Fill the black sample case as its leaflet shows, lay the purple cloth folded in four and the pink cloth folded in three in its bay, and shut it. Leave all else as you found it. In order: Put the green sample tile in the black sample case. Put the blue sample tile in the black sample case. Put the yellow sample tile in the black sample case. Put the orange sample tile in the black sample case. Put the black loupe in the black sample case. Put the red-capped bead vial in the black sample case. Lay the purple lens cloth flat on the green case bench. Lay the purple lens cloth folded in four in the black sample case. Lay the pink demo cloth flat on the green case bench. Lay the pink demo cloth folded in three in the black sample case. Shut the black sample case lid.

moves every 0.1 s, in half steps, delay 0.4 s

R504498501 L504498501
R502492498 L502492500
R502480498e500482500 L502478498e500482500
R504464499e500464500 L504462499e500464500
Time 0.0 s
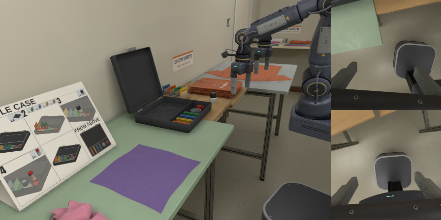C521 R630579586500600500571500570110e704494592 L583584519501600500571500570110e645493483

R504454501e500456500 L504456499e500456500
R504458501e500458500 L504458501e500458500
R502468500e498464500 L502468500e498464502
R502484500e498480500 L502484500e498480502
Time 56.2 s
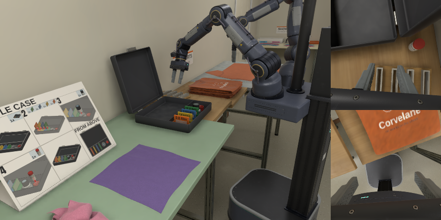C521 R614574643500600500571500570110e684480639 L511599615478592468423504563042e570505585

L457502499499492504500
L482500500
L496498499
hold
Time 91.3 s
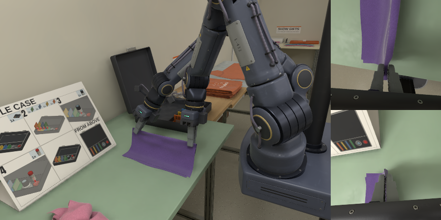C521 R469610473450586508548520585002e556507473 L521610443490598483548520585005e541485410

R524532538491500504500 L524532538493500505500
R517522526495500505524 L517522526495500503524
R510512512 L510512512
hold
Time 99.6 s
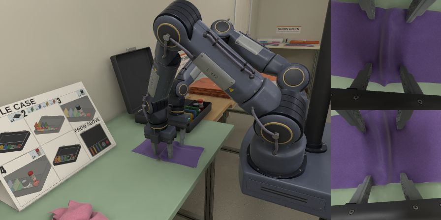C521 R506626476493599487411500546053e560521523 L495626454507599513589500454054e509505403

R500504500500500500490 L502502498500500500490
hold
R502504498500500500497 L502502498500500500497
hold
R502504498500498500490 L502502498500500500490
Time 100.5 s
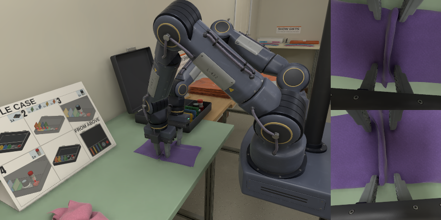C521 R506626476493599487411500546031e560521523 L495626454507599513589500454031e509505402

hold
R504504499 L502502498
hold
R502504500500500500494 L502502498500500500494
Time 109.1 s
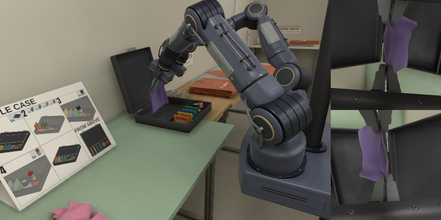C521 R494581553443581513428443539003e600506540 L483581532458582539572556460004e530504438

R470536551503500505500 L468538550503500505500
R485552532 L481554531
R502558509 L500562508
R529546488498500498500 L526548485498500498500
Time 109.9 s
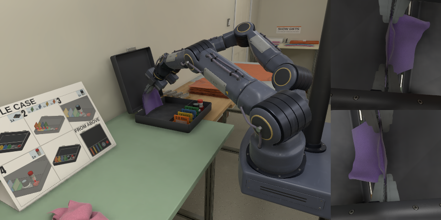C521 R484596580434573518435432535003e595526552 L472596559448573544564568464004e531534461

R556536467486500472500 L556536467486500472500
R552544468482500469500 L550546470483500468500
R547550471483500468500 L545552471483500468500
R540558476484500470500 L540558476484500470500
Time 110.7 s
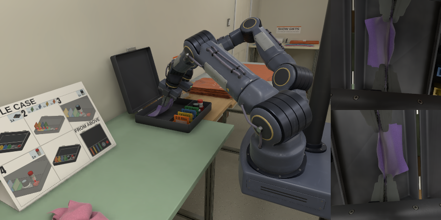C521 R508611567458590505420460544003e601521552 L496611546472591532580540456004e529527456

hold
L501498496
hold
hold
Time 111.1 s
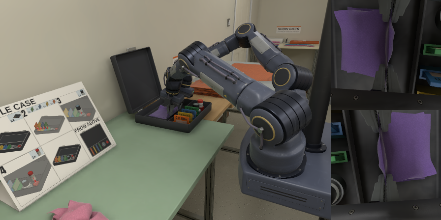C521 R513622564474596497414478547003e596527554 L502622543488597523586521453004e525535458

hold
hold
hold
hold
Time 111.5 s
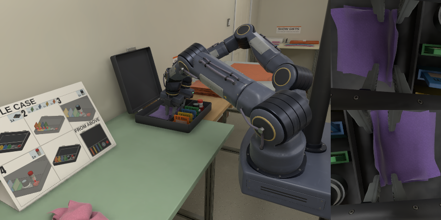C521 R514623564475597496414480547026e596528554 L502623542490597522586520453027e525536458

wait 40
R503494497 L503496497
R512484492 L510484492
R519468488e521482498 L519468488
R517442489 L517442489
R510428494 L512428492
R503452495 L505452495
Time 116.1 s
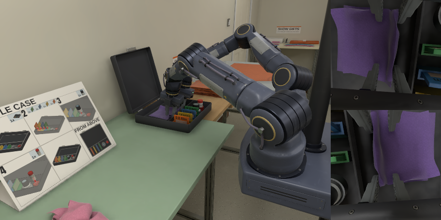C521 R514622564475597496414480547026e596527554 L503622542490597522586520453027e525536458

R501482496 L501482496
R500498498
hold
hold
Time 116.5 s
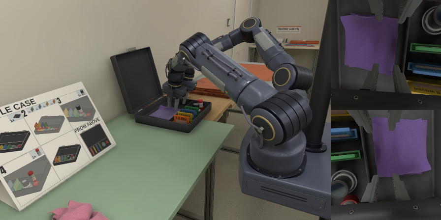C521 R517610562475597497414479547026e601521552 L506610541490597523586520453027e526527455

hold
R501498496 L501498496
R499496496 L501498494
hold
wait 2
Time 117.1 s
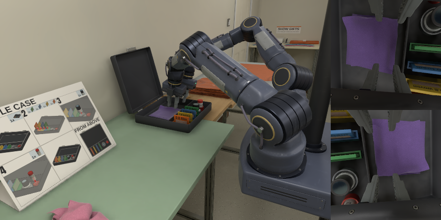C521 R517610562475597496414480547026e602520551 L505610541490597522586520453027e527527455

R505480495498504498500 L501488476498492500500
R510460492499508496500 L502476453498484498500
R511444488501512494500 L501460429499476496500
R514442485500514492500 L501452412497470493500
R519446480498516491500 L502450406497466493500
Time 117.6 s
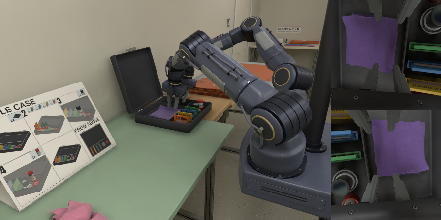C521 R517609562475597496414480547026e602519551 L505610540490597522586520453027e526526454

R526452473500518490508 L504450405495466493500
R533466460500518490500 L501450402495466493500
R535480452500516492514 L497454401495466493500
R538492449498516491500 L491462400495466495500
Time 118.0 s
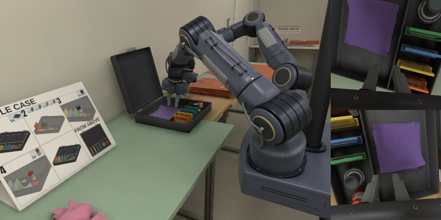C521 R519599560479598498418484555026e603513547 L505602527489597519593517468027e526513444

R538496447498516491515 L485466400495466495509
R538498449500514492500e512482484 L479474401497468493500
R538498449500514492506 L473480400497470493515
R538500447500516492500 L469486399497472495500
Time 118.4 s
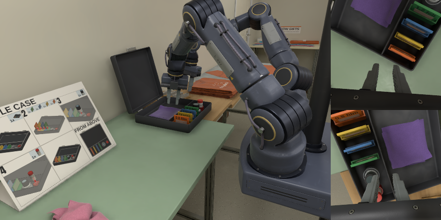C521 R525592553485599500425489565030e606505541 L505592506489598514599512493027e528499429

R538498447500516492506 L463490400497472495522
R538498447498514491500 L460492401497472495500
R536498448498514491503 L460494401495472495507
R530498457499512494500 L462494402497474495500
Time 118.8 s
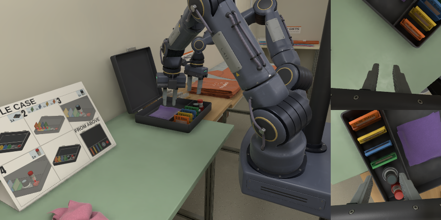C521 R534591542492600500432494573051e609499537 L501586485491599510598507517027e530491413

R523498470499508496500 L462494402497474495507
R514500483 L462492402497472495500
L463494406497474495506
L460494401497472495500
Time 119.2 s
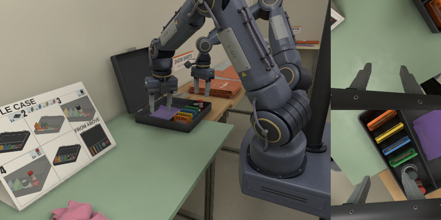C521 R542591530498600500441499581060e612495531 L492584463493600506593505538056e532487401

L462492404497472495507
R502498498 L462492404497472495500
L464494404497474495507
L462494402497472495500
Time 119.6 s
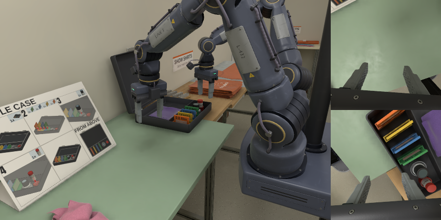C521 R545592526500600500444500583060e612493530 L484583442496600503583502556069e534486390

L462494404497472495507
L464494404497474495500
L463494406497474495507
L462492404497472495500
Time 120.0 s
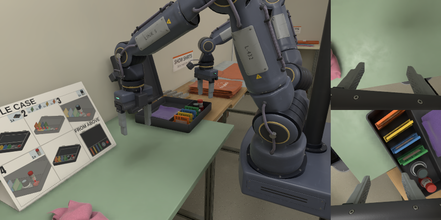C521 R545591526500600500444500583060e613493530 L475582421499600501570500572083e534486384

L462492404497472495506
L463494406497474497500
L465494406497474497505
L468494413497474495500
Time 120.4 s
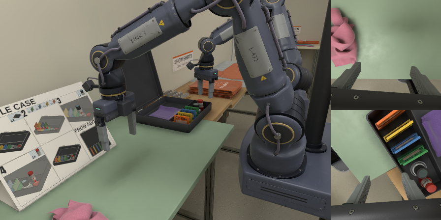C521 R545591526500600500444500583060e613493530 L466581400503600499553499585096e532488380

L472494424499478496503
L479496444498484498500
L488496461498490500500
L494498482
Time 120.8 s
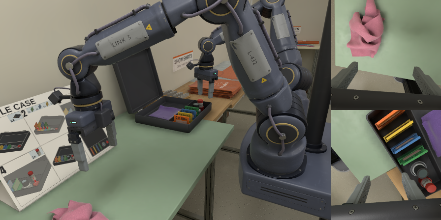C521 R545591526500600500444500583060e613493530 L458579379507600498535499594107e527491378

hold
L502498500
L504498501
hold
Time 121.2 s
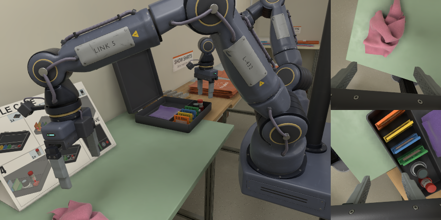C521 R544591526500600500444500583060e613493530 L453579366510599498522499598110e521496376

hold
R502500500
R502500502 L503498503500498500500
hold
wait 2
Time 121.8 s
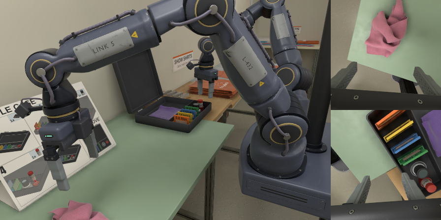C521 R544591526500600500444500583060e613493530 L452579365510600498522500598110e521496376

L505504497500510500496
L506510493500520500489
L506516489502526502500
L507520485502534502492
L507522485502536502500
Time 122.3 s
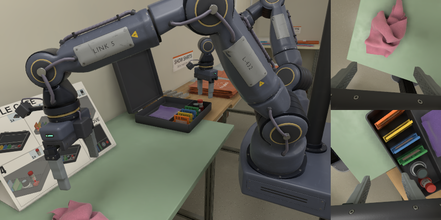C521 R544592527500600500444500583060e612493530 L452579365510600498521500598110e521496376

L507524485502538500493
L507524485502538500500
L507522485502536502493
L509522486502538502500
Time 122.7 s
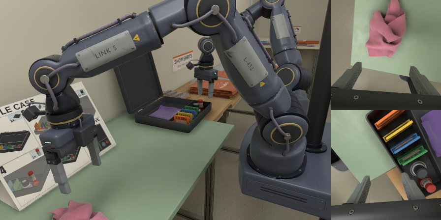C521 R544592527500600500444500583060e612493530 L453582363509600497540499592092e521496375

L507522485502538502493
L507522485502536502500
L507522485502536500494
L507522487502536500500
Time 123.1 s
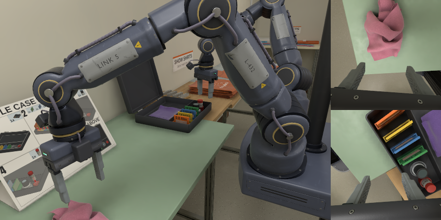C521 R544592527500600500444500583060e612493530 L454588360507600496564498577078e521497372

L507522485502536502493
L509522486502536502500
L509522486504538501493
L507522485504538501500
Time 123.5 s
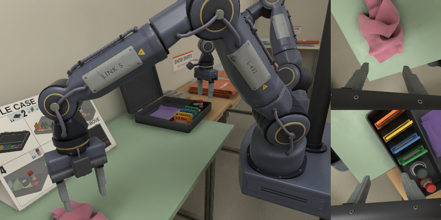C521 R544591527500600500444500583060e612493530 L456593357505600496583498555065e521497370

L507522485502536502493
L507524485502536502500
L507522487502536502493
L507522487502538502500
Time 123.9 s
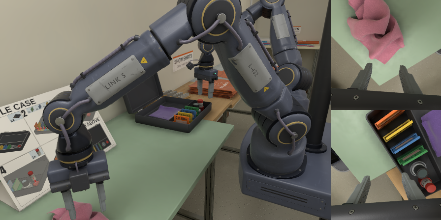C521 R544592527500600500444500583060e612493530 L457599354503600497596498529051e521499367

L508522490502538500493
L506524489502536500500
L506528491502532502500
L506548491502522502500
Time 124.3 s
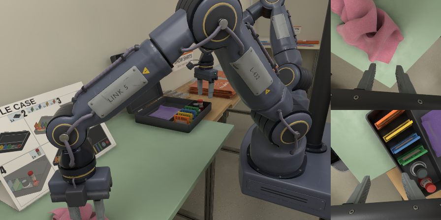C521 R544592527500600500444500583060e612493530 L458604350501600498600499502037e521500363

L506564493
L503562497
L502548498
L502536500
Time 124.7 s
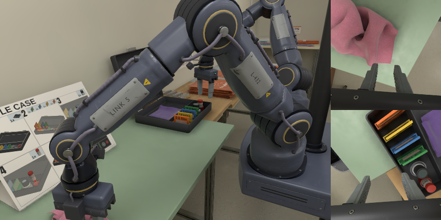C521 R544592526500600500444500583060e612493530 L459610348500600500597500474030e520503360

L502524500
L502512500
hold
L504502499500500500490
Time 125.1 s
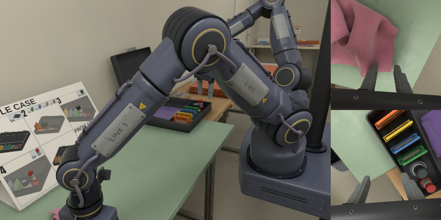C521 R544592526500600500444500583060e612493530 L459623347500600500596500471030e515509358

hold
hold
hold
L504502501
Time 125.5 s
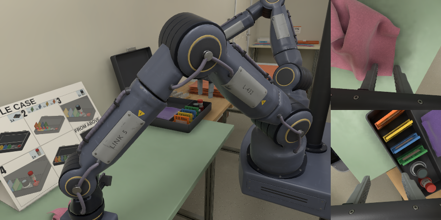C521 R545591527500600500444500583060e612493530 L459626347499600500596501471030e513511357

hold
hold
hold
hold
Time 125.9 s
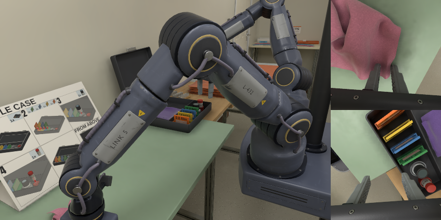C521 R544592527500600500444500583060e612493530 L459626347499600500596501471020e514511357

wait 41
L504502501500500498490
hold
hold
hold
hold
hold
hold
hold
hold
